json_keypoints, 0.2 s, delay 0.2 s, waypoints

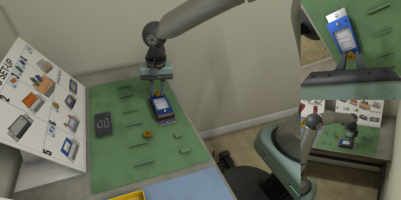R 457 -286 50, 0 0 -100, 96 -27 0, 25. Camera 596 238 498, -15 -73 -67, -97 26 -6
{"arm": {"points": [457.4, -286.8, 169.7, 435.6, -280.3, 49.8, 478.8, -292.5, 49.7]}}

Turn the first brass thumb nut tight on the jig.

{"arm": {"points": [457.2, -286.7, 170.4, 451.2, -270.2, 50.5, 463.4, -302.2, 50.3]}}
